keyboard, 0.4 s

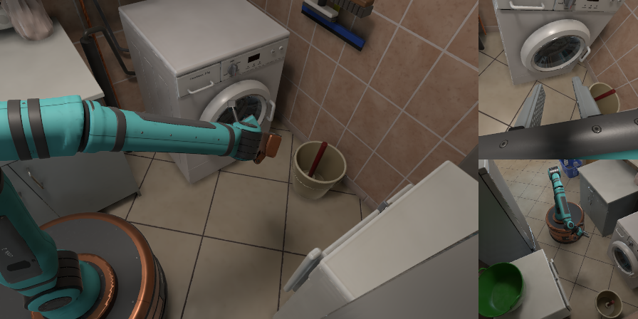R 40 695 654, -2 60 80, 83 -43 34, 40. Camera 1554, 5 80 60, 100 -6 0

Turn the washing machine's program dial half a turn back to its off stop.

> d14 f24 w91 i6 q4 j8
